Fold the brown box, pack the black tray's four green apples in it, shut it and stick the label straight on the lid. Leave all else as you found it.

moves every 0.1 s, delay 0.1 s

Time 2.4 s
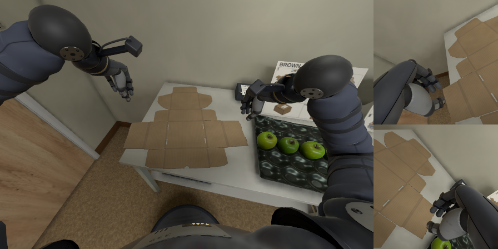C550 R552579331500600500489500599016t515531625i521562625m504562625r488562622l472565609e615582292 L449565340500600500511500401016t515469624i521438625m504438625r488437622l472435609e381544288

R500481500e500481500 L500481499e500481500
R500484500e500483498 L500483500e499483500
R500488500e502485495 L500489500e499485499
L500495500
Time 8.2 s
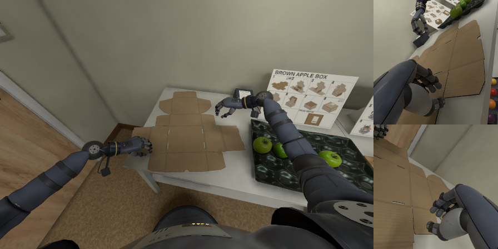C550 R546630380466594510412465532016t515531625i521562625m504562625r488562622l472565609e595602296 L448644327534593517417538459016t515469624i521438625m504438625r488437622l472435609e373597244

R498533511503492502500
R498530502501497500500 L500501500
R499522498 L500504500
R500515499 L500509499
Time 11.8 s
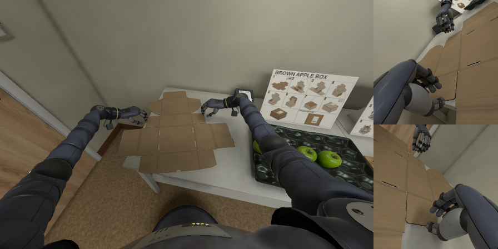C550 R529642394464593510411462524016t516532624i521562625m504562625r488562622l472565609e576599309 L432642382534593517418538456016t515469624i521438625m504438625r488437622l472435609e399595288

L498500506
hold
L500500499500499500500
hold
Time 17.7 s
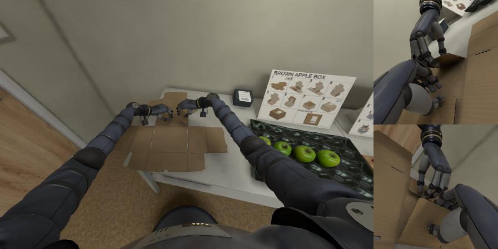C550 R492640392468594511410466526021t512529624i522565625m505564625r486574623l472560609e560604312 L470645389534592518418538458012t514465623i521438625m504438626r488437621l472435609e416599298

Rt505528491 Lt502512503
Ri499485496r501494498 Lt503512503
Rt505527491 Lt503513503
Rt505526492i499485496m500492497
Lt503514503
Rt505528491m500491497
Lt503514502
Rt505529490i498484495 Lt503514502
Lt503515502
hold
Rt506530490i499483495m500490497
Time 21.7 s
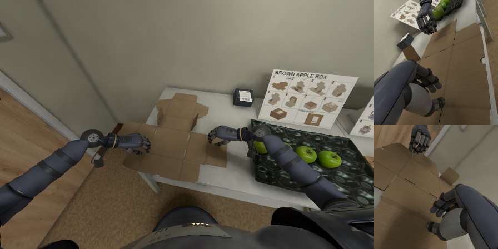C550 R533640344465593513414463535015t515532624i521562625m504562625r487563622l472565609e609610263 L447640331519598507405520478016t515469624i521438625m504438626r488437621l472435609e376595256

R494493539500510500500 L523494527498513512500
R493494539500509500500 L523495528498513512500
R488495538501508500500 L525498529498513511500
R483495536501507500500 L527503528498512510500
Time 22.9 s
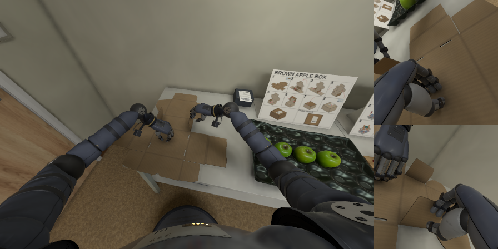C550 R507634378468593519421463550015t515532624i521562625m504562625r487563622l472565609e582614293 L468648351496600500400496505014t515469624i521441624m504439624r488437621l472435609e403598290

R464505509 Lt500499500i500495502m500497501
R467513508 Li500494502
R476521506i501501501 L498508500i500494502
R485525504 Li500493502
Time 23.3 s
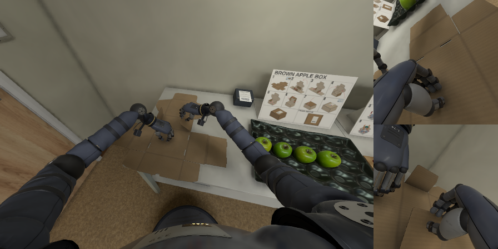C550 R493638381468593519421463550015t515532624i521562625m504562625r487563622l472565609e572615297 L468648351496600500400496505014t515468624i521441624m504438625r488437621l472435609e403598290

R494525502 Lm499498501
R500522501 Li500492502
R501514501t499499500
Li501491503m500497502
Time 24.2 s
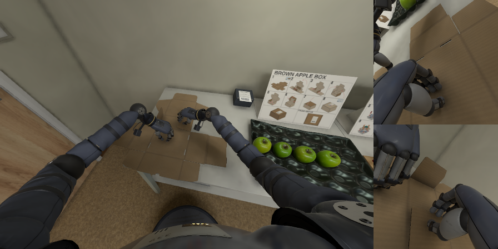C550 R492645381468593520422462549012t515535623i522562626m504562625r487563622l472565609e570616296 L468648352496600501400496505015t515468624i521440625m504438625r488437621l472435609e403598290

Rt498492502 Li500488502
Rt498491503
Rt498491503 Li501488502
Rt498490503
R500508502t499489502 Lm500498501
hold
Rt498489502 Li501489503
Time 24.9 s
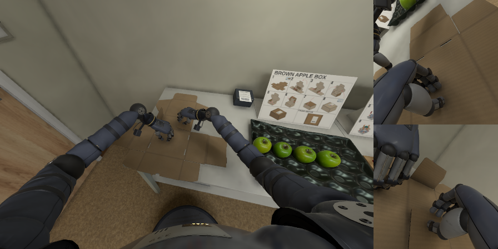C550 R491645382468593520422462549014t515533624i522562626m504562625r487563622l472565609e570616296 L468648352496600501400496505016t515468624i521438625m504437625r488437621l472435609e403598290

Rt498489502
Rt498489502 Lm500499502
Rt498488502
Li500490502
Lm499499501
Rt498487502 Li500490502
R501507501 Lm500499500
R501500501 Lm500499500
R502491501t498487502
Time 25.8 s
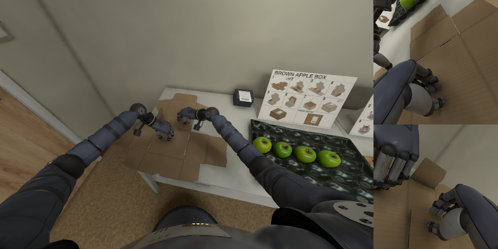C550 R491644381468593520422463549018t514529625i522562626m504562625r487563622l472565609e570616296 L468648351496600501400496505016t515468624i521438626m504437626r488437621l472435609e403598290

R502478501
R502467500t500497500
R507466496t501503500
R514470492t502509499 L498507499
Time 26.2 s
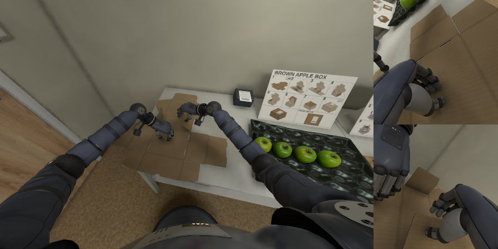C550 R493632380468593520422463549027t513521626i522562626m504562625r487563622l472565609e573614298 L468648351496600500400496505016t515468624i521438626m504437626r488437621l472435609e403598290

R521477488t502510499 L498496500500499501500
R526483483 L496485501500497500500
R527488478t501504499 L489482505502492497500i500501499m500501499e485493495
R525491474 L481486508503487494500i500508498
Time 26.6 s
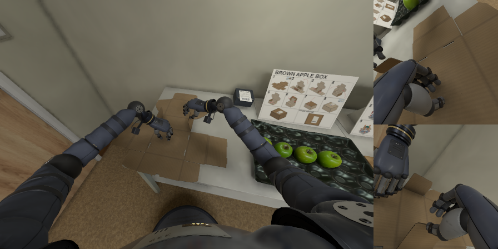C550 R504623372468593520422462550017t515530625i522562626m504562625r487563622l472565609e584613292 L465643352498600501400498499021t515468624i521429627m504437626r488437621l472435609e399596288

R520497470 L477492509503485493500i500509498
R517502468 L476496510503485493500
R514506467 L477496511503485492500
R512508466 L478495511503485492500
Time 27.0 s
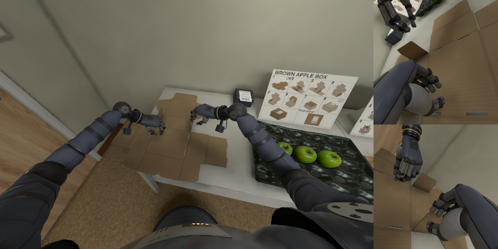C550 R512623358468593520422462550016t515531624i522562626m504562625r487563622l472565609e595614281 L456640357508599506403510476016t515468624i521437626m504438625r488437621l472435609e392597281

R510509465e517504469 L478496510503485493500
R510509465 L478496510504485493500
R509510465500498500500 L477496510504485492500
R507512465500496500500 L478496510503485492500
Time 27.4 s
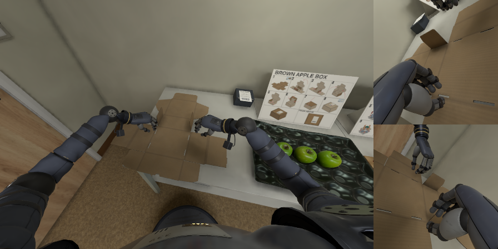C550 R516627342468593520421462549016t515531624i522562626m504562625r487563622l472565609e604614267 L446638362518597514413522455016t515468624i521438625m504438625r488437621l472435609e387598273

R505514466500494500500 L478496510503485493500
R503515467499493500500 L478497511503485493500
R500517467499491500500 L481499517503485493500
R498519468500488500500 L484503525503486493500
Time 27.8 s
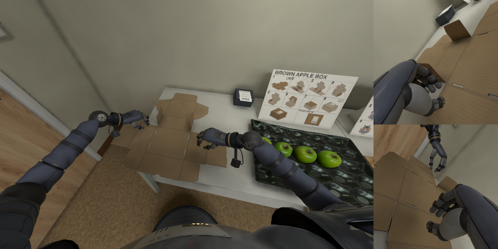C550 R517634327466593516416462540016t515531624i522562626m504562625r487563622l472565609e611611257 L437636368524594523429534438016t515468624i521438625m504438625r488437621l472435609e384600268

R497519470500487500500 L494510535502491496500
R496519472499488500500e504497491 L503515542501496499500
R497516477499490500500 L508515539
R498511482500493500500 L508512529
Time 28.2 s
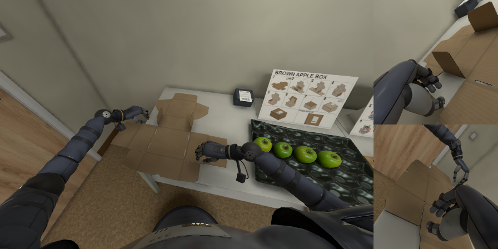C550 R516642314464593509411462524016t515531624i522562626m504562625r487563622l472565609e613609252 L436642384526593527436537433016t515468624i521438625m504438625r488437621l472435609e395602279

R499505490500496500500 L504506515
L501501504
hold
hold
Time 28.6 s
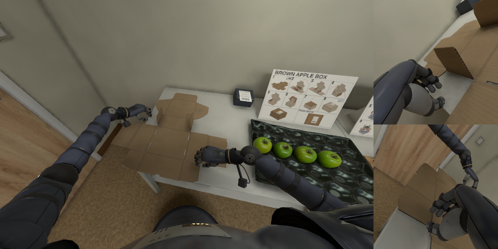C550 R516643312463593508410462521016t515531624i522562626m504562625r487563622l472565609e614608252 L438643388526593527436537433016t515468624i521438625m504438625r488437621l472435609e399602283

R499506501 L501504499
R498511501 L502508499
R498511501 L503510498
R498510502500501499500 L502510497
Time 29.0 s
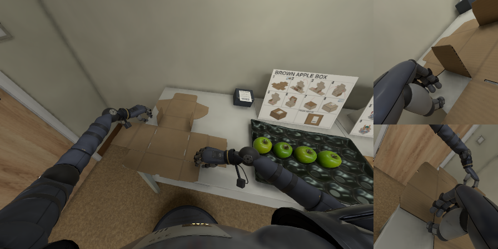C550 R515647312463593508410462521016t515531624i522562626m504562625r487563622l472565609e612610252 L438646388526593527436537433016t515468624i521438625m504438625r488437621l472435609e400603282

R497507505 L501508495
R496504506 L500505494
R495503508t498497501 L498503494
R496503509t498496501 L498502494t501503501
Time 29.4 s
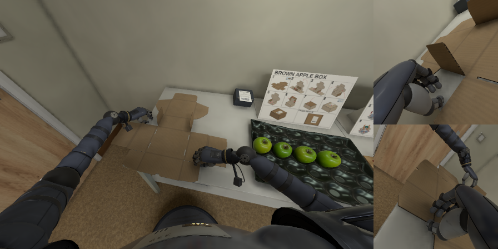C550 R513648315464593508410463522013t517535623i522562626m504562625r487563622l472565609e610612254 L438648386526593527436537433013t515465624i521438625m504438625r488437621l472435609e399604281

R503503512t497495501 L499502494500502499500t501504501
R511503515 L500502495500504499500t501505501
R516502518t495493502 L500502495500506500500t502506501
R517502519 L501502494500508500500
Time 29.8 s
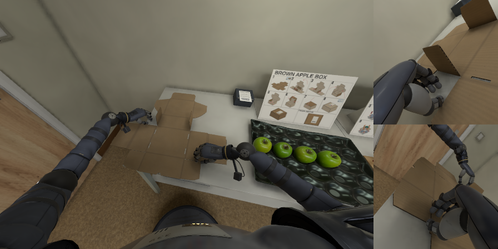C550 R517648321464593508410463522013t517535623i522562626m504562625r487563622l472565609e611611257 L438648383528592527433538437013t514466624i521438625m504438625r488437621l472435609e398605280

R517502519t495492502 L502502493499509500500t502506502
R517503519501500500500t495491502 L502502492499510500500t502506502
R516503519 L503502492500510500500e500496505
R516503519t495490501 L503503492500510500500t502506501
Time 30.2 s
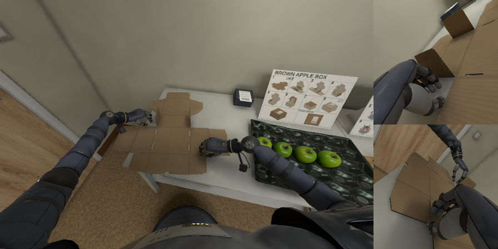C550 R524648328463593509410462522013t516534624i522562626m504562625r487563622l472565609e612609260 L439647380531592523424538447015t514468624i521438625m504438625r488437621l472435609e399603281

R517503520 L503503491499510500500
R516503521t496490501 L503503492499509500500t503506501
R515503520t496490502 L503503494499507500500
R513503518 L502501495499505500500
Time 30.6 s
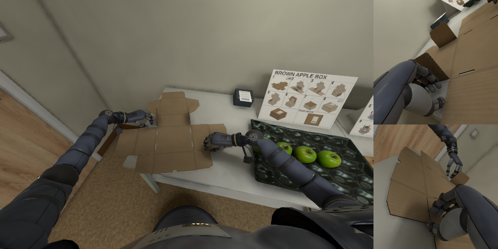C550 R530648337463593509410462522015t515533624i522562626m504562625r487563622l472565609e611609264 L440647377533592518418538457016t515469624i521438625m504438625r488437621l472435609e399602283

R510501511t496490502 L497491494
R506499504 L492481491500499500500
R504495500500499499500t497491501 L494483474t499498500
R504492498 L500494455t498496499
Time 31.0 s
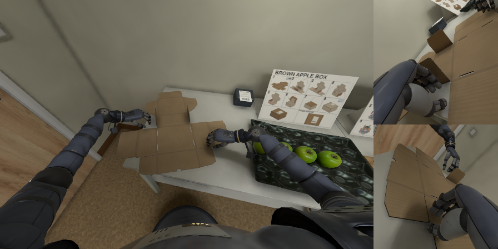C550 R533646339464593508410463522021t512526625i522562626m504562625r487563622l472565609e612608264 L438642370533593518418538457020t517473625i521438625m504438625r488437621l472435609e392602276

R505489496500499500500t501500500 L502500446e469503451
R506489494t503506499 L502500445t499497499
R506493491t504508499 L502501445
R505497489 L503501446
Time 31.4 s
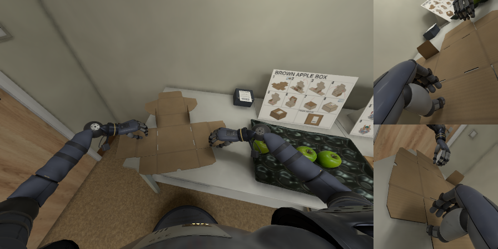C550 R536642336464593508409463521019t514528625i522562626m504562625r487563622l472565609e615605263 L439642346533593518418538457016t515469624i521438625m504438625r488437621l472435609e380602254

R504500488 L503501446
R503500490 L502501447
R502501491 L502501454
R502501494 L502501464e487480475
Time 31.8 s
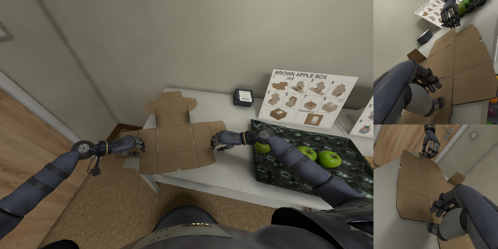C550 R537642332464593508409463521016t515531625i522562626m504562625r487563622l472565609e617603259 L440642323533593518418538457016t515469624i521438625m504438625r488437621l472435609e371595235

R501501497 L501500481
L500500495
hold
hold
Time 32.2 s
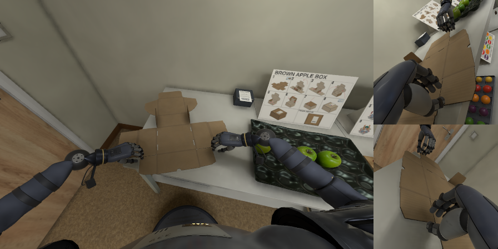C550 R537643331464593508409463521016t515531625i522562626m504562625r487563622l472565609e618603258 L440642318533592518418538457016t515469624i521438625m504438625r488437621l472435609e369592232

R495507501500498500500 L497509496499499500500
R490514502501496501500 L495516493499498500500
R489514501 L499516496
R491510499500499500500 L504511500
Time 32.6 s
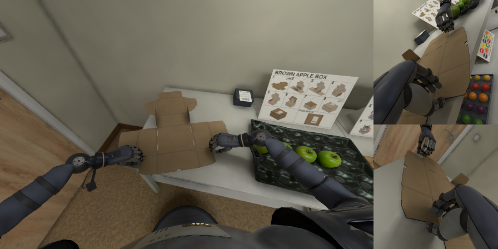C550 R534647331463593507409462517016t515531625i522562626m504562625r487563622l472565609e614606260 L439647317533593518419538455016t515469624i521438625m504438625r488437621l472435609e370593230

R491506498 L508506501
R491504498 L510503501t500502501
R493503499t500497501 L507503501t500503501
R496503500 L504503501t502501501
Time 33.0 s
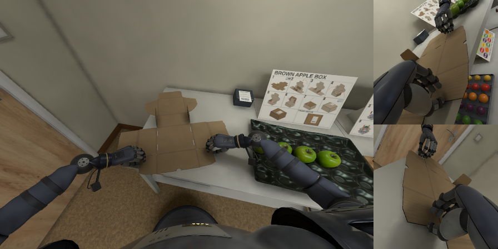C550 R531647332463593508409463517017t513531624i522562626m504562625r487563622l472565609e613607261 L441648318533593518419537455017t513469624i521438625m504438625r488437621l472435609e371594232

R496497500t502500500 L504497501
R495489500 L506488501
R491478499t503503499 L509478502t503498500
R487470497t503506499 L513471501t503495499
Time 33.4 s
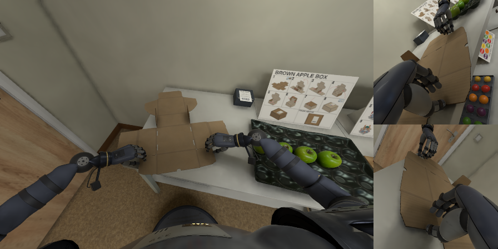C550 R529642331464593507409463517023t513524625i522562626m504562625r487563622l472565609e614606262 L444643317533593518419537455023t513476626i521438625m504438625r488437621l472435609e370592232

R480469495t504510499 L520469502t504491499
R474473495t505513498 L526472504t505488498
R470479495t506517497 L530479504t506483497
R472487495499500502500t508521497 L528487504t508479496
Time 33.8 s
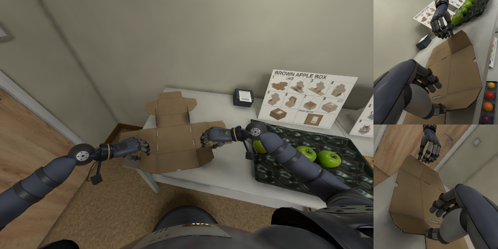C550 R520629330465593508408464517029t510518626i522562626m504562625r487563622l472565609e613605269 L452630319531593518418536456031t510483626i521438625m504438625r488437621l472435609e369591239

R493498498499500504500t509524496 L507497501501500496500t509475496
R517509503500500507500t509521496 L484508498502500493500t510476495
R534517506501500510500 L468517495503500491500t507488497
R539523505501500511500t502501499 L463523493505500490500t503496499
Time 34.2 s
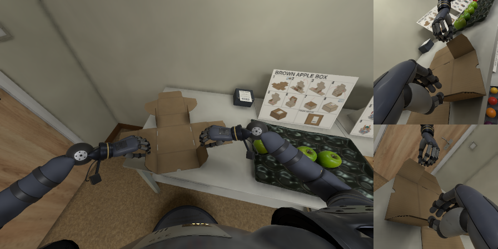C550 R525631330457590508412456516004t519543622i522562626m504562625r487563622l472565609e615604262 L448631317538590520421543457005t520457621i521438625m504438625r488437621l472435609e368589232

R531527503502500509500t498492502 L469527494505499492500t497507502
R518527502502500507500t496489503 L481528497503500494500t495511503
R508518502t496490503 L491518499502500497500t495511503
hold
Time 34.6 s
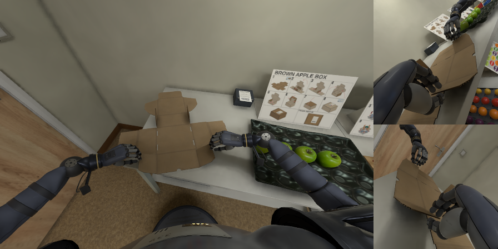C550 R534641331448585510417447515013t517534624i522562626m504562625r487563622l472565609e614608255 L439641316547585525426553459013t516466624i521438625m504438625r488437621l472435609e372595224

R501501500 L500500500500500500500
hold
Rt499499500
R499500500 L501501500
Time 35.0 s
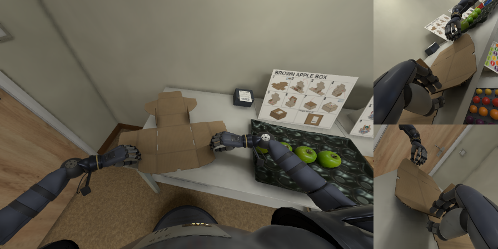C550 R534641331448585510417447515015t516532624i522562626m504562625r487563622l472565609e613608255 L438641316547585525426553459016t515468624i521438625m504438625r488437621l472435609e372595224

R491503498499501500500 L509504501
R483505497 L517505503500500501500
R476498497499500497500 L523498504499500503500
R472489496499500494500 L527488505497500506500
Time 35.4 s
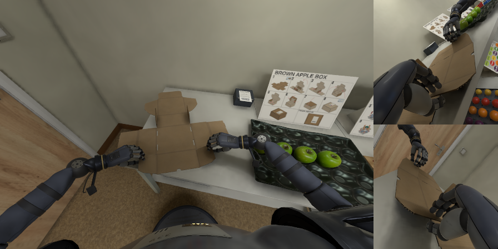C550 R527641330450586509416449517016t515531624i522562626m504562625r487563622l472565609e612610257 L445642317545586525425551459016t515468624i521438625m504438625r488437621l472435609e373597228

R469482496498500490500 L530480505494500510500
R467479495497500488500 L533478505494500511500
R465483495499500492500 L536483506496499507500
R461491494500501497500 L539492507
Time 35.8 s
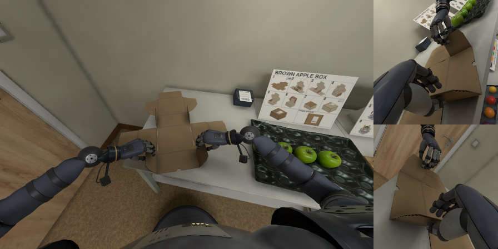C550 R513634328463593507409462518018t514530625i522562626m504562625r487563622l472565609e609609268 L459634319532593518419537455017t515470625i521438625m504438625r488437621l472435609e372595242

R460502493 L538503506
R464511494t501503499 L535512505
R474519496 L526519504t502496499r500502500
R484525497t505509499r501495498 L516525503t504493499r500506498
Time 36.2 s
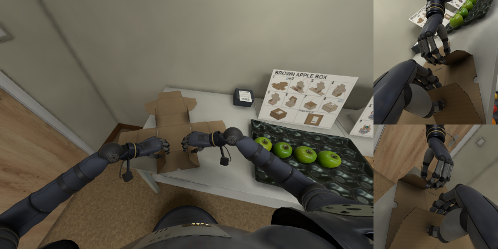C550 R498638326464593507409463518026t511524625i522562626m504566627r487569623l472565609e599616273 L474638322532593517418536455025t511476625i521438625m504434627r487431623l472435609e381606249

R493528498500500501500t506512498m500496498r501492497 L507528501t505490499r501509498
R500524500t505509499i499499499m500494498r501496499 L499525500t504491499m501507498
R502513500t503505499r500499500 L498513499m500502500r500501500
Rt501500501m500499500r500501501 Lr500498500
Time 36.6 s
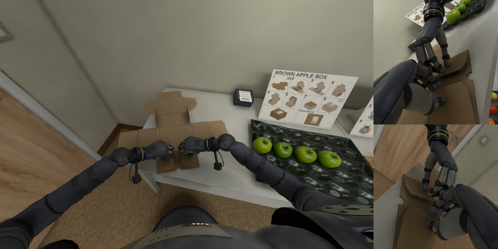C550 R497646326463593507409463518009t516538623i521562625m504562625r488562621l472565609e597618271 L475646323532593518419537455010t515463623i521438625m504439625r488439621l472435609e384609249

Rt501497501 L500506500t502502500m500499500
R499505500t501495501m500501500 Lt502504501
Rt501494502 Lt502505501
Rt500493502 Lt501506502
Rt500492503 Lt501507502
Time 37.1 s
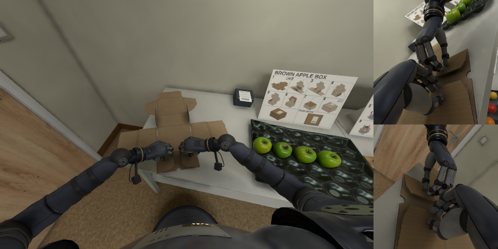C550 R497646326463593507409462518010t516538623i521562625m504562625r488562622l472565609e597618271 L475646323533593518419537455011t515463623i521438625m504438625r488437621l472435609e383609249

Rt500490503 Lt501508502
Rt500489503 Lt501509502
Rt500488503 Lt501510503
Rt500487503 Lt501511503
Rt500486503 Lt501512503
Rt499486503 Lt501512503
Rt499485503 Lt501513503
Rt499484502 Lt501514503
R501505500t499483502 L499504500t501515503
R502492500t499482502 L499492500t501515503
R503476501t499482503 L498476500t501515503
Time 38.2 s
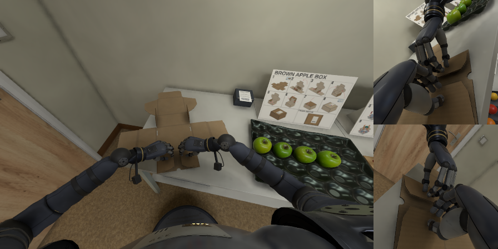C550 R496645326463593507409462518016t515532624i521562625m504562625r488562622l472565609e598617271 L476645323533593518419537455016t516468625i521438625m504438625r488437621l472435609e383608249

R508461504 L492461501t500508501
R515455508t500499501e510487513 L483455503t499501500
R527464516t500510499 L469464507t499492499
R538478524t501513498 L457477511t499489498
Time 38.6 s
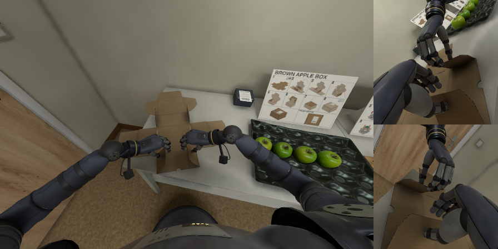C550 R502628328463593507409462518029t514518626i521562625m504562625r488562622l472565609e603611276 L470628323533593518419537455027t516480626i521438625m504438625r488437621l472435609e376599250

R543489529t500511498 L451489514
R543495531t500506499 L450496516
R542502533 L449503518
R541508534 L450508519t500499500
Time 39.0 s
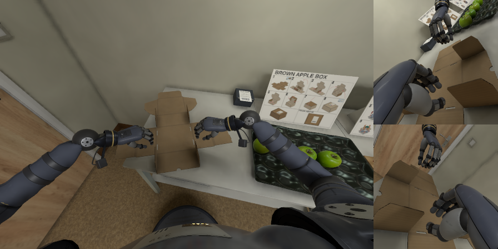C550 R520624341463593507409462518017t515531624i521562625m504562625r488562622l472565609e609604277 L448624330533593518419537455017t515470625i521438625m504438625r488437621l472435609e369590245

R541511534 L451511519
R541510534 L451511520
R540510534 L451510520
R540512533 L451511519
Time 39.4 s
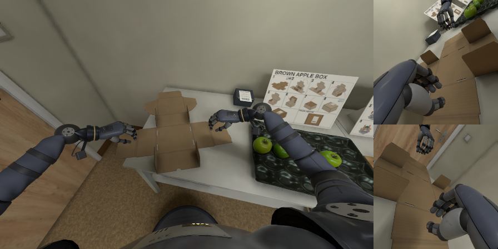C550 R539628356463593507409462518016t515531624i521562625m504562625r488562622l472565609e609603281 L426628339533593518419538455016t515469625i521438625m504438625r488437621l472435609e370591246

R540518528 L453518515
R538524523 L457524510
R531526514 L467526504
R523525506 L476525499e503504504
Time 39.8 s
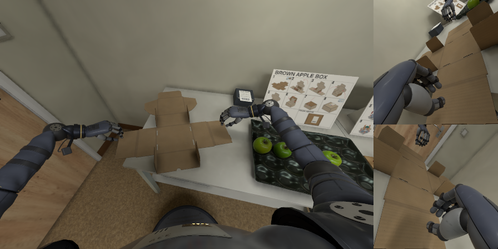C550 R556637368463592507409462518016t515531624i521562625m504562625r488562622l472565609e605602286 L406637344533593518419538455016t515469625i521438625m504438625r488437621l472435609e373594250

R512516502 L488516497
R503505500 L496505498
hold
L500500500
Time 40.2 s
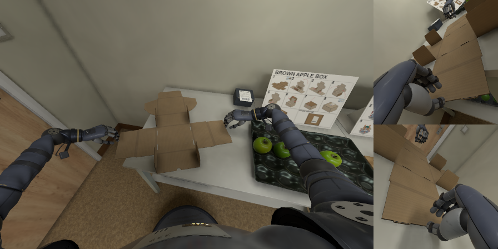C550 R560642369463593507409462518016t515531624i521562625m504562625r488562622l472565609e605602287 L402642344533593518419537455016t515469625i521438625m504438625r488437621l472435609e373595250

R500502500 L500501500
R499509501 L501508501
R498515502500499500500 L502515502
R495514501 L504515502501500500500
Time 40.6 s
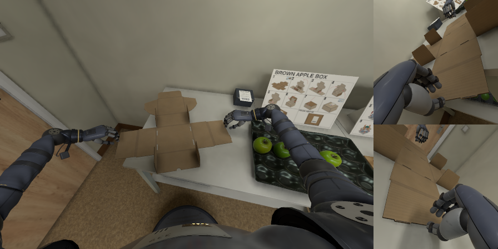C550 R560645369463593507409463518016t515531624i521562625m504562625r488562622l472565609e603603288 L402645344533593518419537455016t515469625i521438625m504438625r488437621l472435609e374596251

R494510500 L506510502
R492506498 L509504501
R490504497 L510501502
R492504498
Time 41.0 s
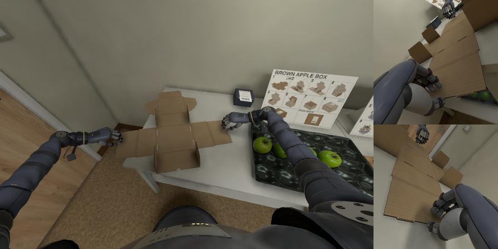C550 R558647369463593507409463517015t514532624i521562625m504562625r488562622l472565609e602605288 L405648345533593519419538455018t514471625i521438625m504438625r488437621l472435609e376598252

R495504499t503499500 L504500501
R496499499t503501500 L503493501t502495499
R495491499t504502500 L504485501t502493498
R493480499t504503500 L506477501t502493498
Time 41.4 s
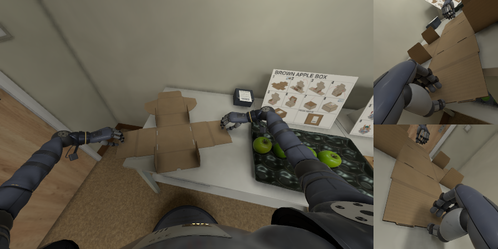C550 R556646369464593507409463517020t513528625i521562625m504562625r488562622l472565609e602604287 L406646345532593519419537455020t514473625i521438625m504438625r488437621l472435609e375597251

R490471498t504506499 L510472501
R485469497t504509499 L515470502t503489498
R479471497t505513498 L521471503t505487498e494489502
R474475496t506515497 L526475504t506485497
